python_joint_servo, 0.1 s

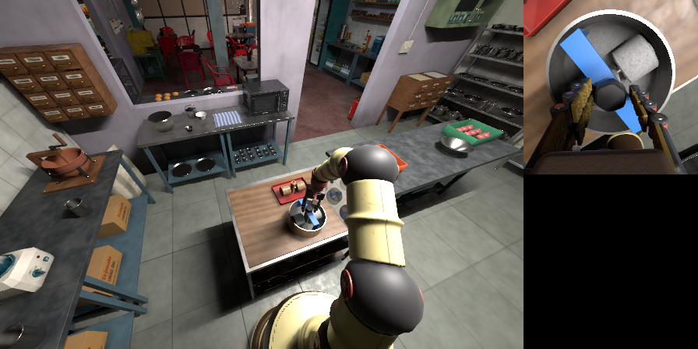R joints 10 21 36 85 0 37 6, 601 -100 171, 0 0 -100, -27 -96 0, 52. Torso joints 354. Base. Camera 60 188 1026, 69 -2 -72, -3 -100 0
arm.servo_j([0.174, 0.372, 0.635, 1.491, -0.004, 0.638, 0.108])
arm.gripper.move(0.052)
torso.move(0.354)
base.move(0.000, 0.000, 0.000)

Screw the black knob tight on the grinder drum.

arm.servo_j([0.174, 0.372, 0.634, 1.492, -0.004, 0.638, -0.399])
